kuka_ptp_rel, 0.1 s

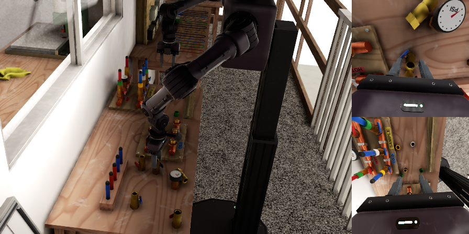R joints 78 73 -96 115 -76 -11 41, 380 -318 256, 0 0 -100, -100 -1 0, 46. L joints 65 48 -118 96 -44 -21 121, 348 240 59, 0 0 -100, 21 98 0, 46. Torso joints 934. Base. Camera 188 1592 1097, 6 -86 -51, -99 -10 6

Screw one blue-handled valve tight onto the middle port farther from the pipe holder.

L: PTP_REL {A1 -0.04, A2 -0.03, A3 0.01, A4 -0.07, A5 -0.06, A6 0.08, A7 0.03}
L: GRIP(6.4)
